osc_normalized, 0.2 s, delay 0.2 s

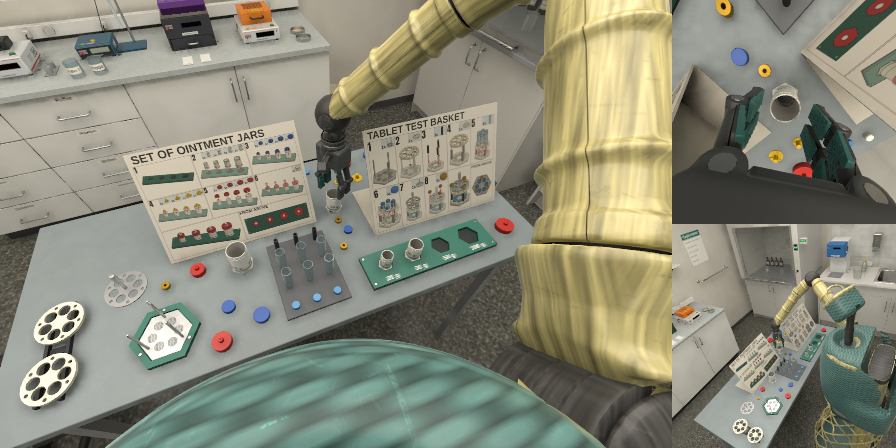R 728 -236 982, 0 0 -100, 85 52 0, 60. Base. Head -20 51. Camera 122 -26 1602, 59 -21 -78, -34 -94 0

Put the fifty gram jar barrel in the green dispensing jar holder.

[0.004, 0.002, -0.034, 0.000, 0.000, 0.000, -0.08, 0.000, 0.000, 0.000, 0.000, 0.000]
